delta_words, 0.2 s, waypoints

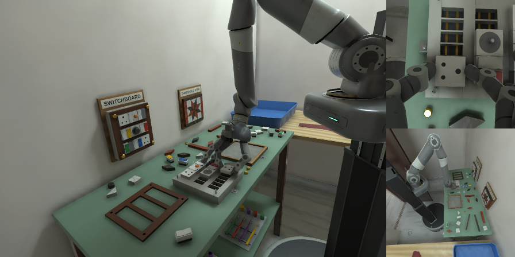R 109 406 689, -33 85 -41, -78 0 63, 39, tips 0 -33 176, 30 96 176, 0 30 177, -30 97 175. Base. Camera 1291, -2 33 94, 100 8 0

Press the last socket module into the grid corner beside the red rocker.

R right 1 down 2 near 3 tipnear 1 ccw 1 close 15t500513497i500500500m500481495r500499500 B500500500
